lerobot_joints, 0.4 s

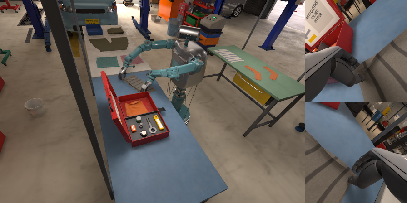R joints 94 25 -110 53 99 -31 0, 694 -187 24, 0 0 -100, 89 46 1, 23, tips 15 29 124, 20 65 126, 4 68 126. L joints 106 18 -124 100 53 -74 124, 540 117 24, 0 0 -100, -89 -45 0, 23, tips 16 -29 125, 22 -67 127, 3 -67 126. Torso joints 258. Base. Camera 971 1228 1030, -32 -66 -68, -93 36 9
{"right_j1.pos": 93.6, "right_j2.pos": 24.9, "right_j3.pos": -110.1, "right_j4.pos": 53.1, "right_j5.pos": 99.4, "right_j6.pos": -31.3, "right_j7.pos": 0.4, "right_grip.pos": 24, "right_thumb_x.pos": 14.9, "right_thumb_y.pos": 28.8, "right_thumb_z.pos": 123.9, "right_index_x.pos": 20.0, "right_index_y.pos": 65.1, "right_index_z.pos": 126.2, "right_middle_x.pos": 4.1, "right_middle_y.pos": 67.9, "right_middle_z.pos": 125.7, "left_j1.pos": 105.6, "left_j2.pos": 17.6, "left_j3.pos": -124.3, "left_j4.pos": 100.3, "left_j5.pos": 53.5, "left_j6.pos": -73.9, "left_j7.pos": 123.6, "left_grip.pos": 24, "left_thumb_x.pos": 15.7, "left_thumb_y.pos": -28.7, "left_thumb_z.pos": 124.6, "left_index_x.pos": 22.2, "left_index_y.pos": -67.2, "left_index_z.pos": 126.6, "left_middle_x.pos": 3.1, "left_middle_y.pos": -66.6, "left_middle_z.pos": 125.6, "t1.pos": 257.9, "forward.pos": 0.0, "left.pos": 0.0, "turn_left.pos": 0.0}

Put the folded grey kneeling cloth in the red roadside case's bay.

{"right_j1.pos": 94.5, "right_j2.pos": 23.8, "right_j3.pos": -108.8, "right_j4.pos": 51.4, "right_j5.pos": 100.2, "right_j6.pos": -33.5, "right_j7.pos": -0.8, "right_grip.pos": 54, "right_thumb_x.pos": 14.9, "right_thumb_y.pos": 13.0, "right_thumb_z.pos": 124.1, "right_index_x.pos": 21.2, "right_index_y.pos": 80.6, "right_index_z.pos": 125.1, "right_middle_x.pos": 4.1, "right_middle_y.pos": 79.6, "right_middle_z.pos": 125.0, "left_j1.pos": 107.3, "left_j2.pos": 18.7, "left_j3.pos": -123.2, "left_j4.pos": 100.3, "left_j5.pos": 55.0, "left_j6.pos": -73.9, "left_j7.pos": 121.2, "left_grip.pos": 55, "left_thumb_x.pos": 14.9, "left_thumb_y.pos": -12.0, "left_thumb_z.pos": 124.3, "left_index_x.pos": 21.3, "left_index_y.pos": -80.5, "left_index_z.pos": 124.9, "left_middle_x.pos": 3.7, "left_middle_y.pos": -80.7, "left_middle_z.pos": 125.4, "t1.pos": 258.0, "forward.pos": -0.1, "left.pos": 0.1, "turn_left.pos": 0.0}
